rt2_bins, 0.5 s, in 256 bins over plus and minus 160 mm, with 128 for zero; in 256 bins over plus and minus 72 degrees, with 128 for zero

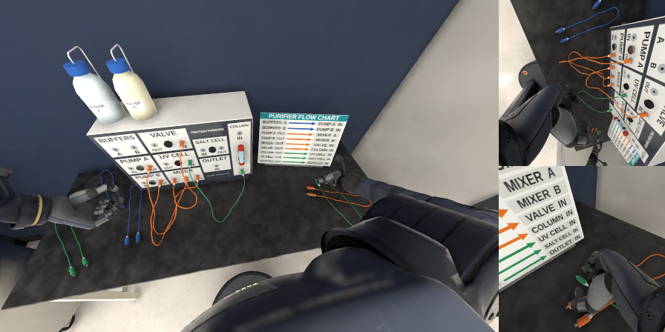R 387 -566 65, 55 31 -78, 16 -95 -27, 21, tips 17 22 107, 17 72 108, 7 43 74, -10 40 66, -22 39 60. L 474 181 358, 25 -93 -26, -1 -27 96, 21, tips 16 -22 107, 17 -72 108, 7 -43 74, -10 -40 66, -21 -39 59. Base. Head -26 52. Camera 118 -33 763, 56 -27 -78, -44 -90 0

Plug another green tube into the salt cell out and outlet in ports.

0 115 97 110 104 131 132 198 128 128 128 128 128 128 128 128 128 128 128 128 128 128 128 118 163 160 129 127 130 199 128 128 128 128 128 128 128 128 128 128 128 128 128 128 128 128 128 128 128 128
